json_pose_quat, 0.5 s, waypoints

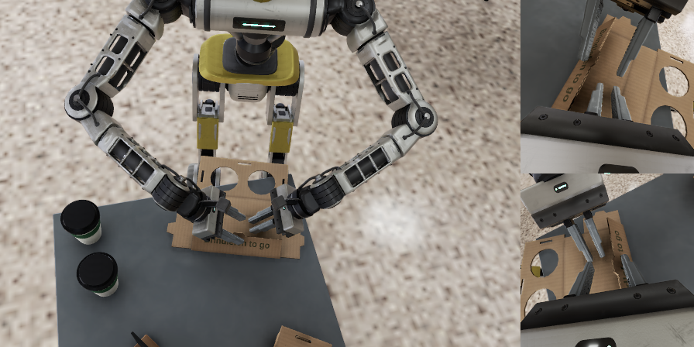R 497 -24 42, 6 71 -70, 100 -6 2, 50. L 476 16 18, 10 -70 -70, -99 -13 -1, 16. Base. Camera 946 -73 1085, -50 8 -86, 0 100 9
{"right": {"position": [0.497, -0.024, 0.042], "rotation": [0.260, -0.668, -0.634, -0.290], "gripper": 0.050}, "left": {"position": [0.476, 0.016, 0.018], "rotation": [0.252, 0.693, -0.610, 0.290], "gripper": 0.016}, "base": [0.000, 0.000, 0.000]}

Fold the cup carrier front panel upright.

{"right": {"position": [0.490, -0.029, 0.015], "rotation": [0.262, -0.672, -0.634, -0.280]}, "left": {"position": [0.475, 0.018, 0.005], "rotation": [0.247, 0.696, -0.612, 0.281]}}
